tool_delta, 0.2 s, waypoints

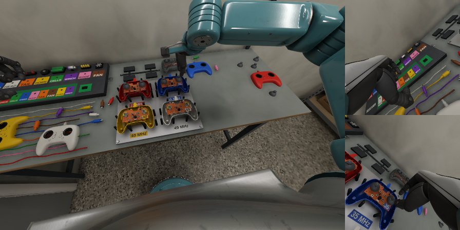R 32 305 384, 0 100 0, -18 0 98, 8, tips 14 30 124, 16 61 125, 7 44 67. L -458 259 247, 0 100 0, 19 0 -98, 28, tips 16 -17 107, 16 -77 108, 6 -43 74. Base. Camera 400, 0 86 51, 100 0 0

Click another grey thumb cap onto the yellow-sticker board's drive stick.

R468508484500500501505t500496500i500505500m500500502 L501499500t500500500i500500500m500500500 B500501500
